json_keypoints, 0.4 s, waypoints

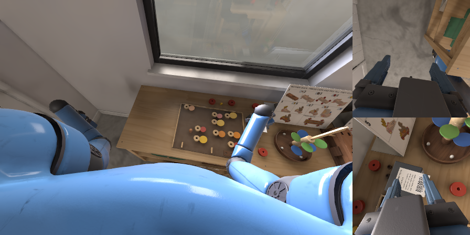R 531 -525 963, 25 -61 -75, -92 -39 1, 53. L 341 659 918, 0 0 -100, 0 -100 0, 94. Base. Camera 94 10 1650, 47 7 -88, 15 -99 0
{"right": {"points": [500.1, -451.7, 1052.6, 564.4, -511.0, 962.6, 497.0, -539.6, 963.1]}, "left": {"points": [340.9, 658.5, 1037.5, 340.8, 601.6, 917.5, 340.8, 715.6, 917.6]}, "base": [0.0, 0.0, 0.000]}

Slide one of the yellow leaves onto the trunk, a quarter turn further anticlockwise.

{"right": {"points": [554.8, -326.9, 1008.8, 621.8, -383.9, 919.4, 555.6, -415.0, 919.5]}, "left": {"points": [341.0, 658.7, 1037.4, 340.9, 601.7, 917.4, 340.9, 715.7, 917.4]}, "base": [0.0, 0.1, 0.000]}
